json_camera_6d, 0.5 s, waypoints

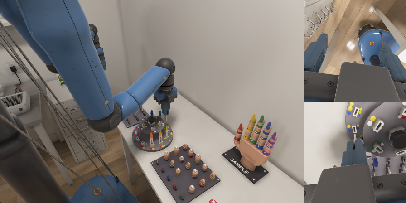R 62 47 823, 5 81 58, -86 33 -39, 2. L -345 -229 1148, 5 81 58, 76 35 -55, 94. Base. Camera 634, -5 -81 -58
{"right": {"position": [0.062, 0.047, 0.823], "rotation": [0.511, 0.478, -0.714, -0.858, 0.329, -0.393], "gripper": 0.002}, "left": {"position": [-0.345, -0.229, 1.148], "rotation": [0.650, -0.468, 0.599, 0.758, 0.347, -0.552], "gripper": 0.094}, "base": [0.000, 0.000, 0.000]}

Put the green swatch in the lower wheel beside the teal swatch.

{"right": {"position": [0.065, 0.072, 0.841], "rotation": [0.493, 0.486, -0.722, -0.869, 0.319, -0.378], "gripper": 0.000}, "left": {"position": [-0.346, -0.229, 1.148], "rotation": [0.650, -0.468, 0.599, 0.758, 0.348, -0.551], "gripper": 0.094}, "base": [0.000, 0.000, 0.000]}
